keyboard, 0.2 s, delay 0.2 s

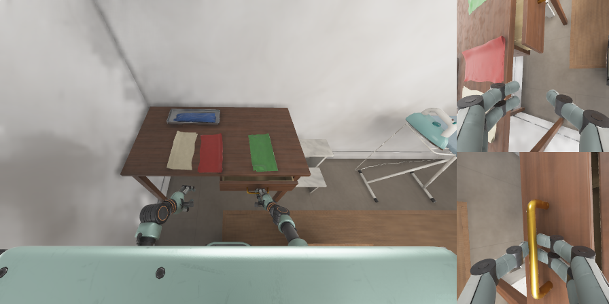R 195 911 328, -28 65 71, 0 -74 67, 4, tips 0 -10 145, 12 12 146, -12 9 146. L -172 739 252, 31 78 55, 0 57 -82, 36, tips 0 27 145, 12 -26 147, -12 -26 147. Base. Head 0 55. Camera 1622, 1 82 57, 100 -1 0

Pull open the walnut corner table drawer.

R> s5 x4
